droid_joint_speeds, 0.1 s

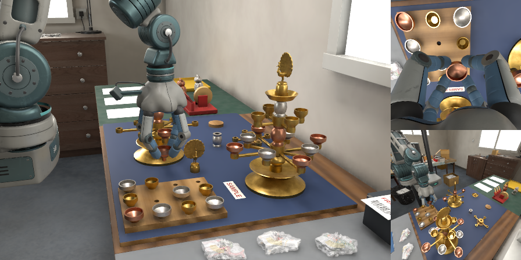R joints 62 -77 8 132 0 40 -27, 415 -77 135, 1 0 -100, 75 66 0, 35, tips 0 -25 157, 27 0 158, 0 29 158, -26 0 158. Torso joints 587. Base. Camera 270 -872 460, 25 91 -33, 96 -27 0

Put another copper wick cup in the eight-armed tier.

[-0.45, 0.11, 0.05, -0.45, -0.09, 0.32, 0.64, 0.87, 0.000, 0.000, 0.000, 0.000, 0.000, 0.000, 0.000, 0.000, 0.000, 0.000, 0.000, 0.000, 0.000, 0.000, 0.000, 0.00]
